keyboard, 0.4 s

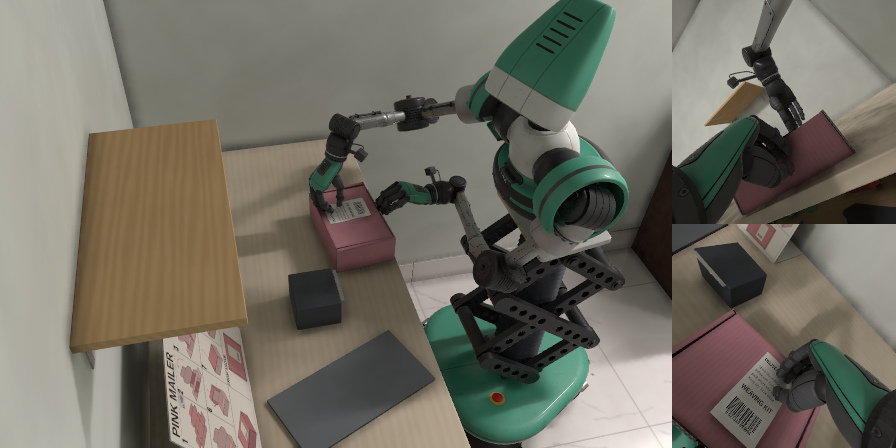R -1 1187 1379, 28 96 3, -83 26 -50, 12, tips 15 34 124, 21 62 125, 4 60 125, -12 61 122, -28 62 109. L 128 1235 1421, -79 55 -27, 52 83 18, 9, tips 15 -35 124, 21 -59 125, 4 -59 125, -12 -60 122, -27 -62 109. Base. Camera 1285, 0 67 74, 100 0 0

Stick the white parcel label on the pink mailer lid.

R> d47 f1 w14 z4 index 0 -3 -1 L> middle 1 -1 0
